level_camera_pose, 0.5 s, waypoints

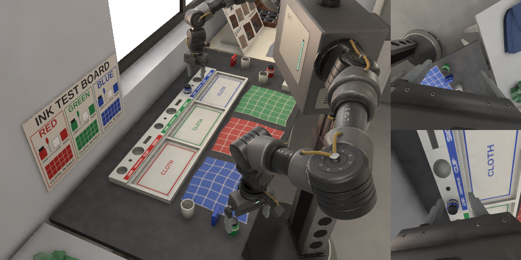R 6 973 1561, 0 100 0, 91 0 -42, 58. L 146 853 616, 0 100 0, -91 0 -43, 110. Base. Camera 1075, 0 65 76, 100 0 0
R501743640500600500591500458058 L537713404500600500409500457110 B500500500

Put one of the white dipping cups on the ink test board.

R527742663500600500591500458061
